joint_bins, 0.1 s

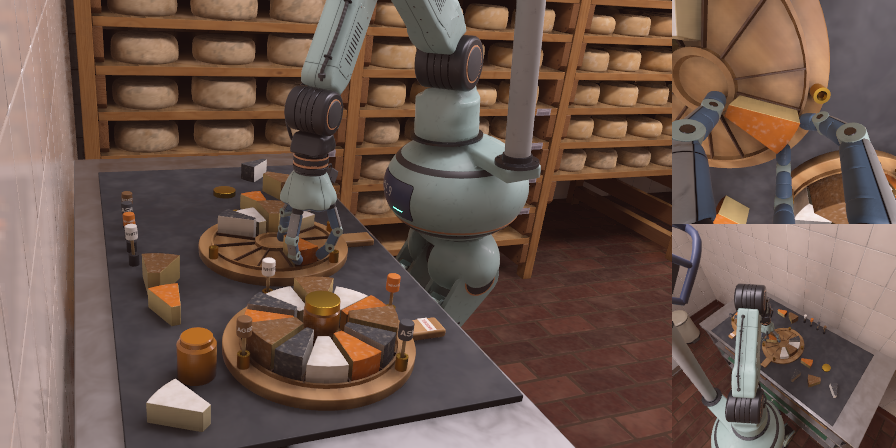R joints -36 39 104 -7 33 -64, 385 299 858, 0 0 -100, -28 96 0, 71, tips 0 -77 147, 23 13 147, -23 12 147. Torso joints 293. Base. Camera 723 1294 1359, -34 -86 -39, -94 33 8

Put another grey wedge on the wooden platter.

128 128 128 128 128 128 133 128 127 128 128 128 128 128 128 128 128 128 128 128
